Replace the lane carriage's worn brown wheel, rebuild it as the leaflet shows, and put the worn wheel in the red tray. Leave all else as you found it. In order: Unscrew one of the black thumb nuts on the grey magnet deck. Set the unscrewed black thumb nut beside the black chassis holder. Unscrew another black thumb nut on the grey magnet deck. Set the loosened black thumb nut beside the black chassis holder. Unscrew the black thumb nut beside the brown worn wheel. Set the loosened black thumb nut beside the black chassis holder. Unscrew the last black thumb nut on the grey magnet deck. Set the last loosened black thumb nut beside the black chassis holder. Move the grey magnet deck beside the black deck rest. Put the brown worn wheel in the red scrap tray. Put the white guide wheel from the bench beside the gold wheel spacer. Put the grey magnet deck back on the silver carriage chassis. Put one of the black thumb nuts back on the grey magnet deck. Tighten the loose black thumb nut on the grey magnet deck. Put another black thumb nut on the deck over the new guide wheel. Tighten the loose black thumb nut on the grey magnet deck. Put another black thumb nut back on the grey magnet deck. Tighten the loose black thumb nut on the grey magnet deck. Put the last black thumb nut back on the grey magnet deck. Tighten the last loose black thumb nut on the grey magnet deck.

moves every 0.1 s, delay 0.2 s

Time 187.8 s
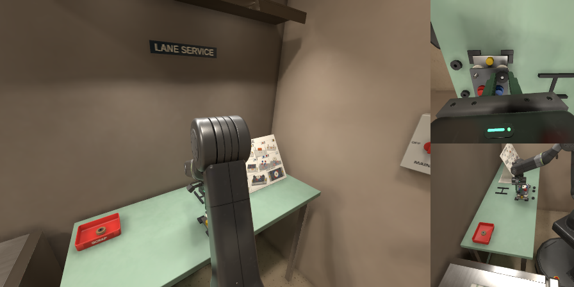C521 R493640403500600500462500592026e501528328

R500499499500559500500
R500500499500559500500
R500500500500558500500
R500500500500558500500
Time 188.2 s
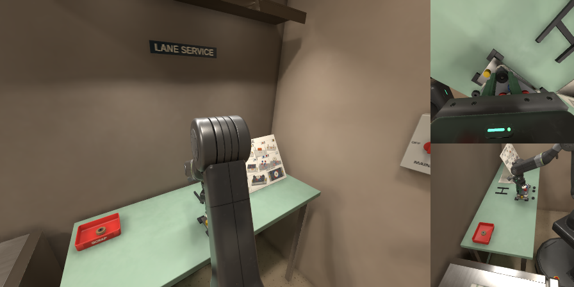C521 R493640403500600500548500588026e501528328

R500500500500559500500
R501500500500559500500
R501500500500559500500
R501500500500559500500
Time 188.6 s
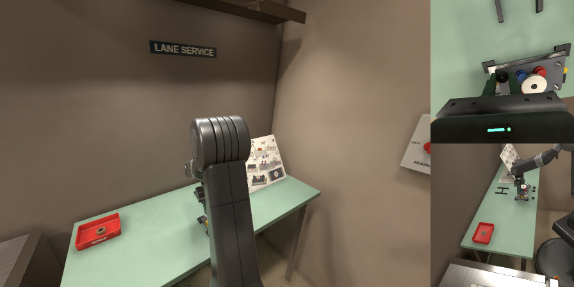C521 R493640403500600500598500518026e501528328

R501500500500559500500
R501500500500559500500
R501500500500559500500
R501500500500559500500
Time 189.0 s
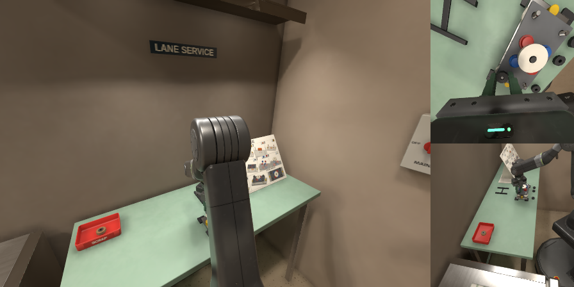C521 R493640403500600500576500435026e501528328

R502500500500559500500
R502500500500558500500
R502500500500558500500
R502500499500559500500
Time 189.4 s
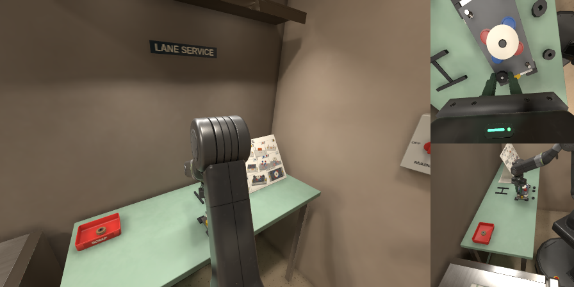C521 R493640403500600500497500400026e501528328

R502500499500559500500
R502500499500555500510
R502500499500535500507
R501500499500514500500
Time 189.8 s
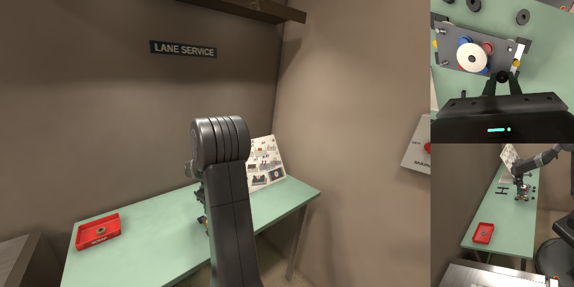C521 R493641403500600500422500437026e501528328

hold
R501499499
hold
hold
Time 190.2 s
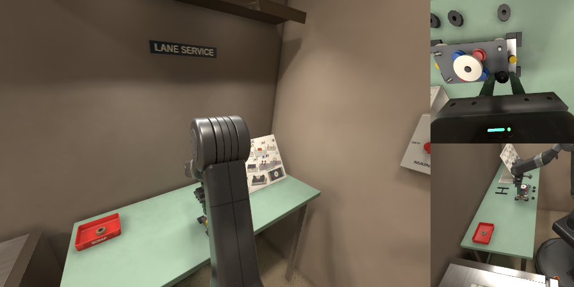C521 R493641403500600500415500448033e501529328

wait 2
R501500499500475500500
R501500499500451500500
R500499499500442500500
R500499499500441500500
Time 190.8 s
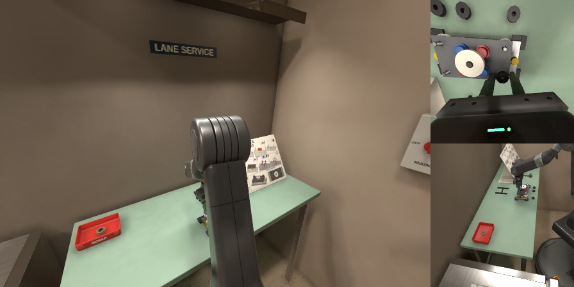C521 R493641403500600500439500421033e501529328

R501499499500441500500
R501499499500441500500
R500499499500441500500
R500499499500441500500
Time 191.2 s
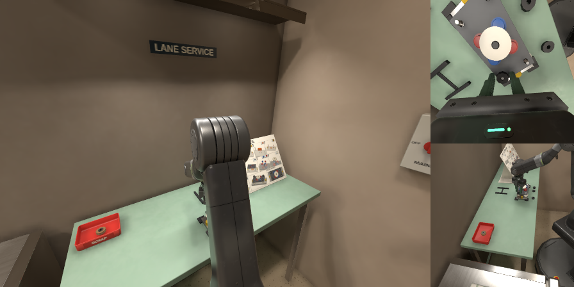C521 R493641403500600500524500403033e501528328

R501500499500441500500
R501500499500441500500
R500499499500441500500
R500499499500442500500
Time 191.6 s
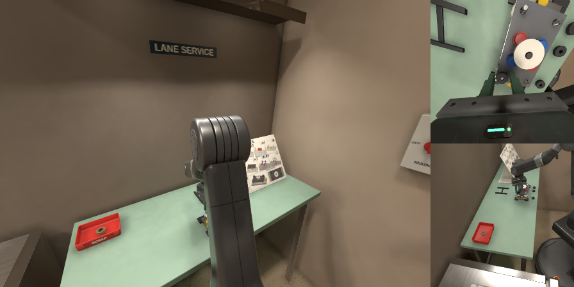C521 R493641403500600500591500458033e501529328

R501499499500442500500
R501499499500441500500
R500499499500441500500
R500499499500441500500
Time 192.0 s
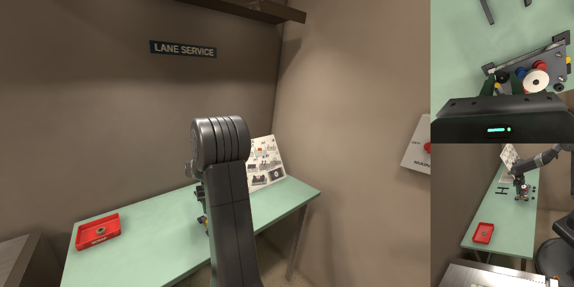C521 R493641403500600500590500544033e501528328

R501500499500441500500
R501500499501441500467
R501499499501441500500
R500499499500445500500
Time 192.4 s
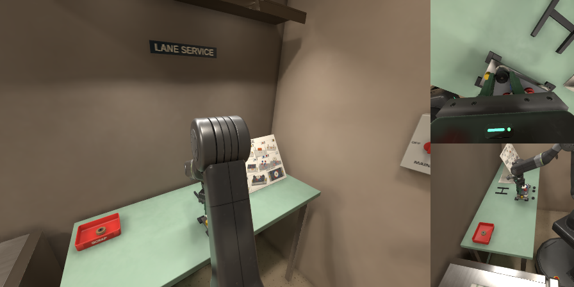C521 R493641403500600500522500598033e501529328

R500499499500467500500
R500499499500494500500
R500499499500524500500
R500499499500548500500
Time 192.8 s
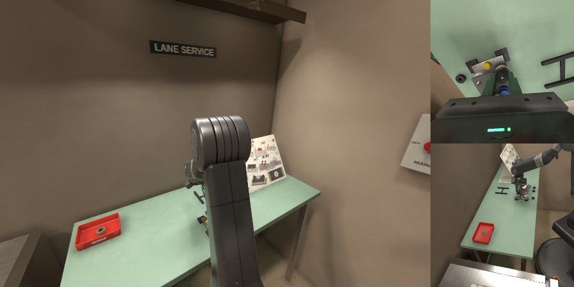C521 R493641403500600500473500596025e501528328

R500499499500558500500
R500499499500559500500
R500499500500559500500
R500499500500559500500
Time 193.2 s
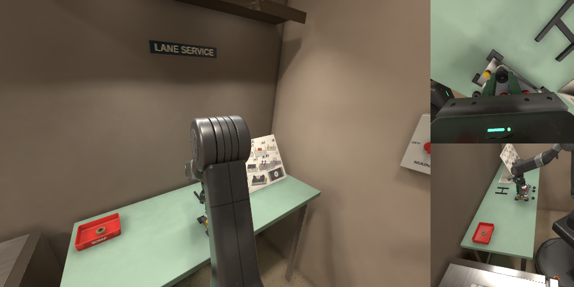C521 R493641403500600500550500587025e501528328

R500499500500559500500
R501499500500559501500
R501499500500559501500
R501499500500559500500
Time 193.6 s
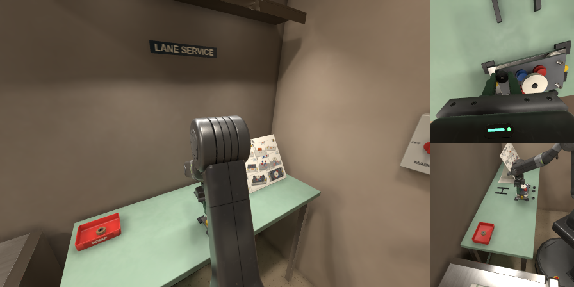C521 R493641403500600500599500515025e501528328

R501499500500560500500
R501499500500560500500
R501499500500559500500
R501499500501555500500
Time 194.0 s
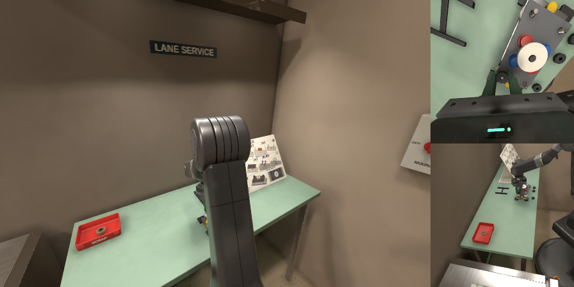C521 R493641403500600500573500432025e501529328

R501499500501535500500
R501499499500514501500
hold
hold
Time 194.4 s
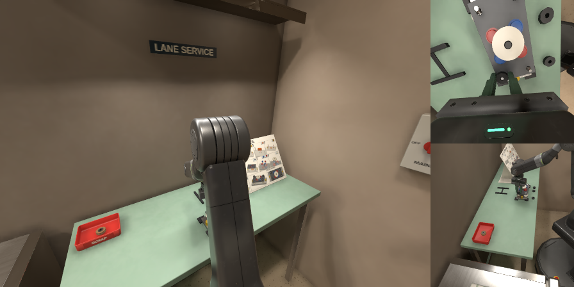C521 R493641403500600500529500404025e501529328

R500499499500517500500
R500499499500531500500
R501499499500522500500
R501499499
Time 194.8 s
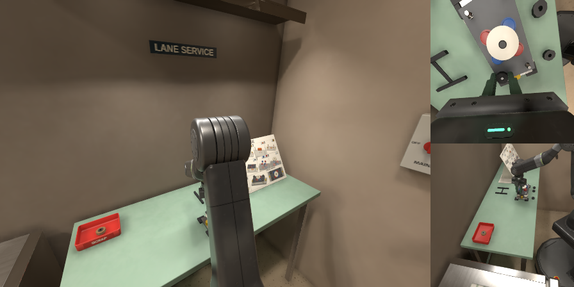C521 R493641403500600500507500400025e501529328

R501499499500504500500
hold
hold
R501499499500502500510
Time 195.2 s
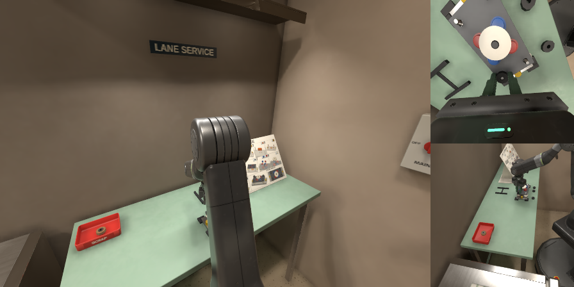C521 R493641403500600500501500400024e501529328

R501499499500502500509
hold
hold
hold
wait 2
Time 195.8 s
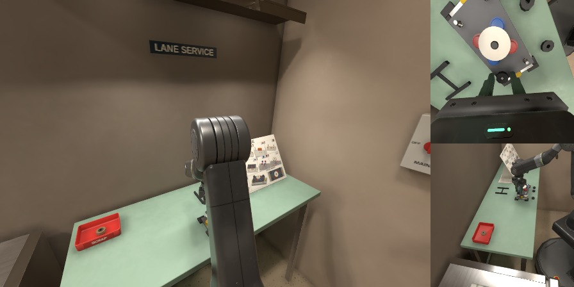C521 R493641403500600500500500400033e501529328

hold
R501490499501493500500
R503481498501484500505
R512478494500475500500
R523481490500468500500
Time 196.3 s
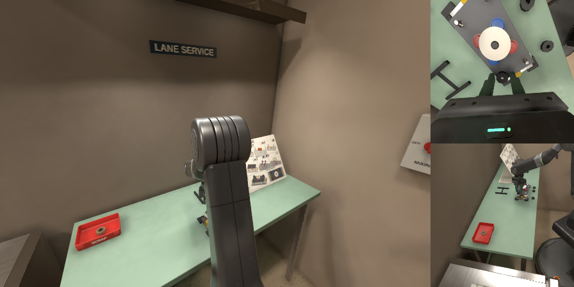C521 R493638403500600500507500400033e502527325

R536488484500465500500
R545495479500464499500
R549499478500464499500
R548501479500464500500
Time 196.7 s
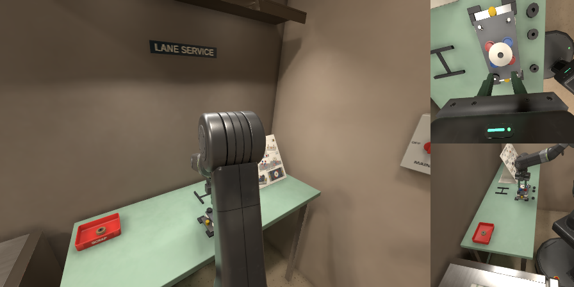C521 R505632398499600500553500415038e508524318

R542506482500464500500
R533513486500466499500
R519517492500472499500
R507518496500480499500
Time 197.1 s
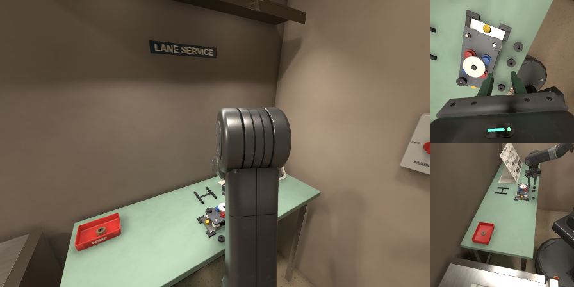C521 R524633390499600500589501454038e514522314

R501511499500489499500
R499504499
hold
hold
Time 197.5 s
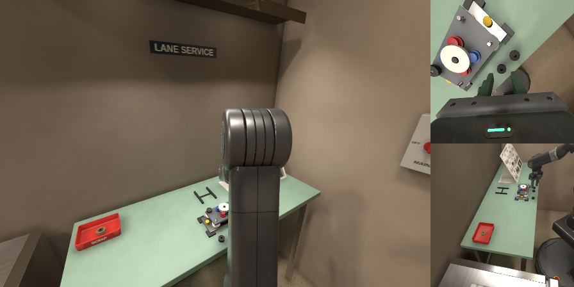C521 R527638387500600500598500478038e514522316

hold
R500506500
R500514499
R499521499
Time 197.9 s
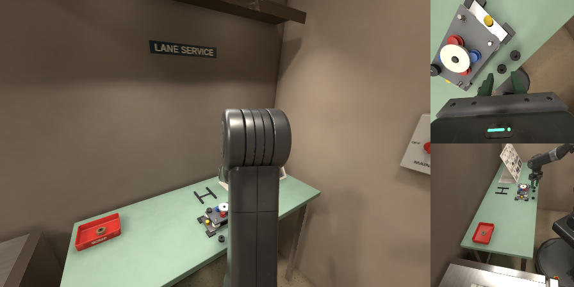C521 R527641388500600500598500478038e514523318

R499524499
R499519499
R500511499
R500504499
